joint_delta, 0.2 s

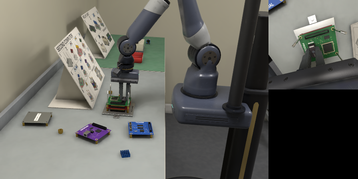R joints -16 30 113 0 36 106, 384 90 59, 1 0 -100, 100 0 1, 14. Torso joints 537. Base. Camera 263 1322 605, 6 -92 -38, -100 -8 4

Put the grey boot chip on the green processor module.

R500501500500500500511 B500500500
